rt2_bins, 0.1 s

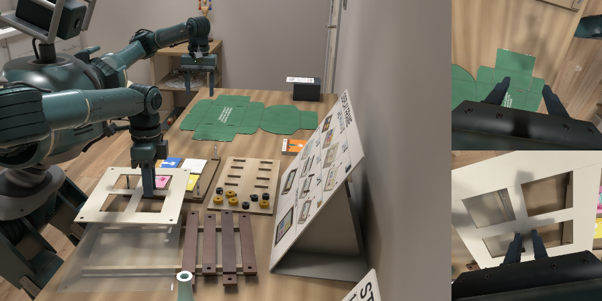R 334 -177 91, 0 -1 -100, -13 99 -1, 21. L 327 377 155, 0 1 -100, -100 0 0, 67. Base. Camera 660 -1060 588, -16 90 -40, 99 17 0

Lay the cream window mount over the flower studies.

0 129 146 128 128 128 126 232 128 128 128 128 128 128 100 128 128 128
